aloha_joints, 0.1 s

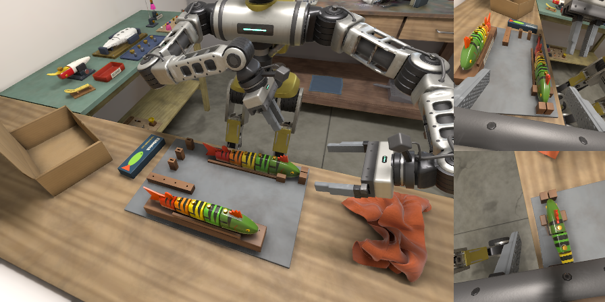R joints 80 7 -71 98 -98 78 0, 378 139 153, 2 51 -86, 100 -3 1, 26. L joints 81 52 -81 52 -28 96 -95, 508 276 165, -12 -92 -38, -99 13 0, 110. Torso joints 395. Base. Camera 899 217 595, -63 -29 -72, -34 94 -7
[1.407, 0.914, -1.420, 0.915, -0.487, 1.677, -1.663, 1.00, 1.393, 0.119, -1.237, 1.709, -1.715, 1.370, -0.008, 0.24, 0.395, 0.000, 0.000, 0.000]

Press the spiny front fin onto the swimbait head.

[1.407, 0.913, -1.420, 0.913, -0.488, 1.677, -1.663, 1.00, 1.400, 0.157, -1.222, 1.815, -1.702, 1.393, 0.063, 0.24, 0.395, 0.000, 0.000, 0.000]
